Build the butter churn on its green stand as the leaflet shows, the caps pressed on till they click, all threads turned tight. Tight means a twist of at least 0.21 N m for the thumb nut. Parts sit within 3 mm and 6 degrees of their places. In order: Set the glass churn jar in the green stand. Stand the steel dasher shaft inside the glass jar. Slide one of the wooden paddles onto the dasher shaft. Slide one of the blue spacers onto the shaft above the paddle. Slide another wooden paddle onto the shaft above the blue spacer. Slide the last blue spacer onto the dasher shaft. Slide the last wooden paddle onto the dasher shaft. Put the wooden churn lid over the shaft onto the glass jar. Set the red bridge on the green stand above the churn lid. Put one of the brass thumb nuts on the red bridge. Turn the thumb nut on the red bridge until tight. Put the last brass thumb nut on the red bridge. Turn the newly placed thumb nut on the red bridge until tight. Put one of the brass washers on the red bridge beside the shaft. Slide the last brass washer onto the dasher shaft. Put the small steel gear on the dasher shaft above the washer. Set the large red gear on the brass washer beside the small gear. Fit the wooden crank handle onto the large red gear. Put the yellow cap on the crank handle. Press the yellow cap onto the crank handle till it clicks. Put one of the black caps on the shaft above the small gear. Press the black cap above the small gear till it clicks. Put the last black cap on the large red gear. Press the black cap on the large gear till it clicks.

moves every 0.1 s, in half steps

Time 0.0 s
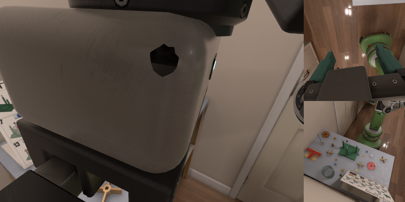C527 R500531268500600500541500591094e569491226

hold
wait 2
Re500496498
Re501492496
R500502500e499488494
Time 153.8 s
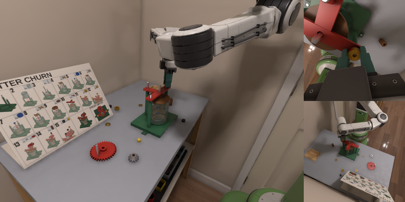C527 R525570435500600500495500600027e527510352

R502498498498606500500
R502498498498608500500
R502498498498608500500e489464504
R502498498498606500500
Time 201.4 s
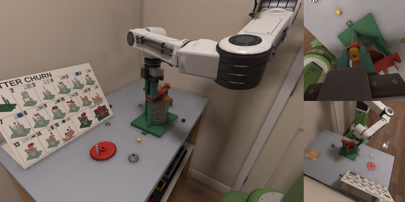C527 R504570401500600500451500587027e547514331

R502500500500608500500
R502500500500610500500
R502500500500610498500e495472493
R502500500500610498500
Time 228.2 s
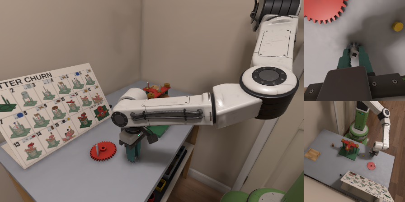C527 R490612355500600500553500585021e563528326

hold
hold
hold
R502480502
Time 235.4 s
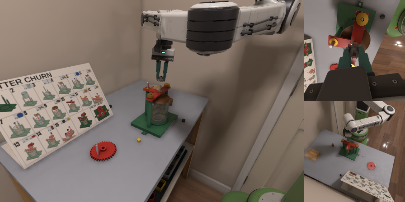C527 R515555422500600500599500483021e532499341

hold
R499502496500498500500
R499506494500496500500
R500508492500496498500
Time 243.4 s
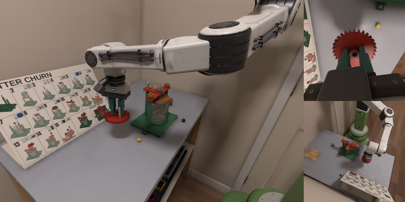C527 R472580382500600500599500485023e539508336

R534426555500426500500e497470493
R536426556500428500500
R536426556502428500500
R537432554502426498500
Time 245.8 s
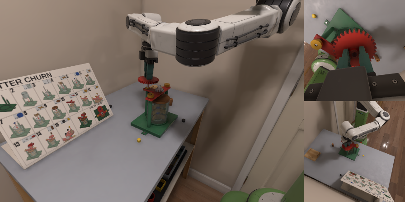C527 R500558427500600500467500595023e528508349

R500508500500496502500
R500510500
R502510500
R502510500
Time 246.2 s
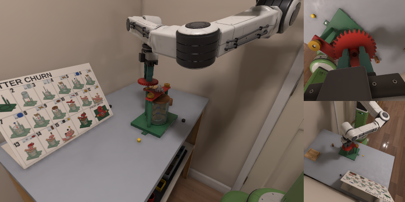C527 R500561427499600500466500594023e529509349

hold
hold
R500498498
hold
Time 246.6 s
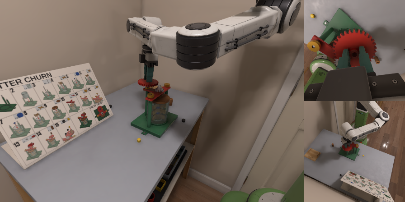C527 R500562427499600500466500594023e529510349

hold
R500498500
R500504500
R500514500
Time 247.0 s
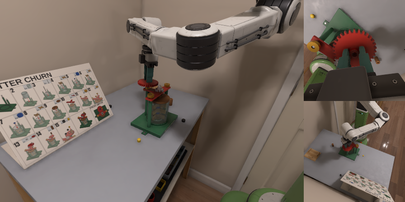C527 R500563427499600500466500594023e529510349

R500522500
R500524500
R502522500500500500510
hold
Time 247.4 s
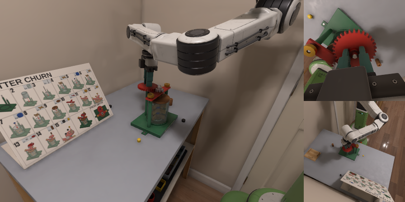C527 R500567427500600500466500594023e530513349

hold
hold
hold
R500500500
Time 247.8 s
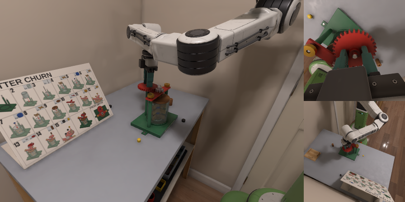C527 R500567427499600500466500594033e530513349

hold
hold
hold
R500480500e496484497
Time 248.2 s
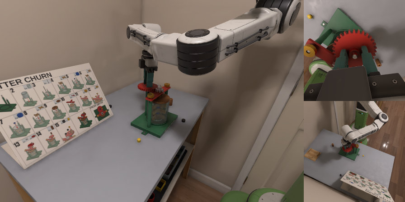C527 R500568427499600500466500594033e530513349

R500458500e493472497
R504432503e488462500
R510420510500502498507e485460503
R527434528500514498500e481466517
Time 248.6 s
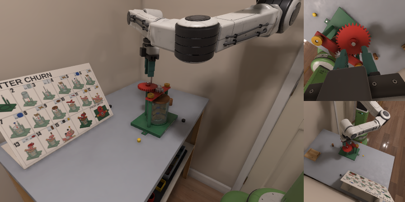C527 R502553428500600500467500595033e527506350

R542464545500528500500
R554490557500536500500
R558506560500538500500
R561524563500538500500
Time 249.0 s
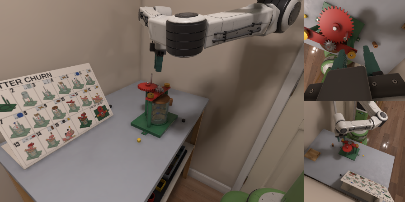C527 R513552440500600500493500600040e523504357

R563542565500538500500e479520557
R559560562500536498500e483526558
R555572555500534500500
R547580550500530500500
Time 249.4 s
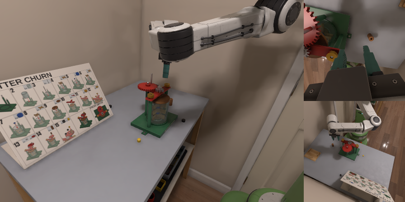C527 R526565453500600500519500598040e519510370

R544588545500526500500
R539592540500522500500
R538592538502522500500e508544542
R534590535502522500500e509540538
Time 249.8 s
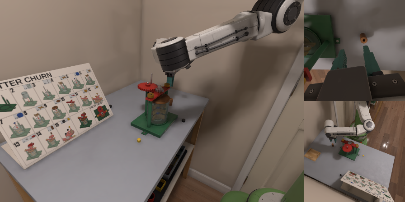C527 R534585462500600500536500593040e520520379

R532582533500520500500e509538538
R526562525500514500500e508530530
R517540518500510500500
R507520507
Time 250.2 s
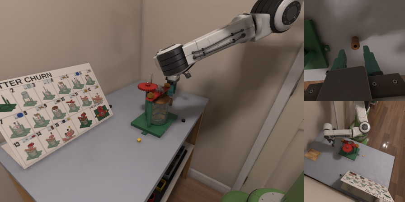C527 R538597467500600500545501589040e521527386

hold
hold
hold
R502512500
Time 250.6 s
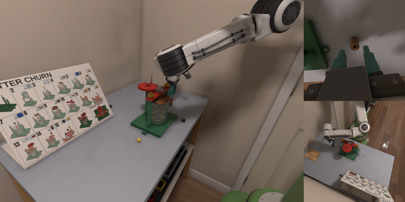C527 R538598467500600500545500589040e522527387

R502528500
R502544500
R502548500
R502544500
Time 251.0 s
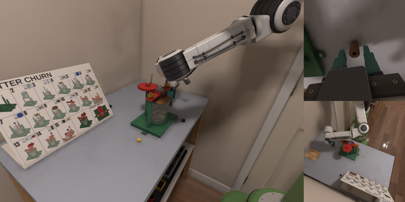C527 R539607467500600500545500589040e524532387

R500532500
R500518498
hold
hold
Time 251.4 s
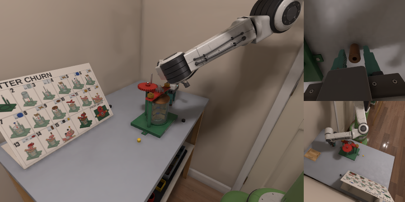C527 R539610467500600500545500589040e525534387

R500498500500500498460
hold
hold
hold
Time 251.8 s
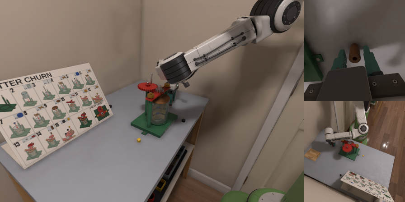C527 R539610467501600500545500589038e525534387

hold
hold
hold
hold
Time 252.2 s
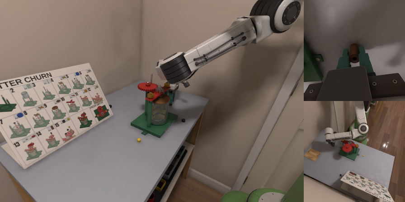C527 R539610467501600500545500589023e525534387

hold
hold
R500482500e492488500
R496462497e487478495
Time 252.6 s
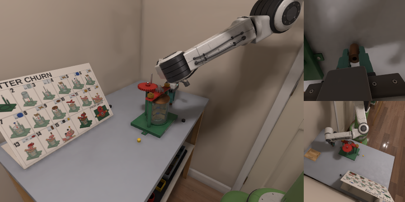C527 R539609467501600500545500589023e525533387

R486438489e485468485
R477422479500500500500e483458472
R467412471e483450462
R462410466e484446458
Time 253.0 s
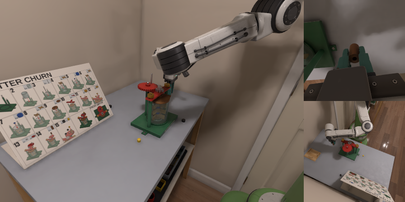C527 R533591462500600500545500589023e521524381

R460410464e486444459
R460410464e489446459
R458410463e492444458
R457412461
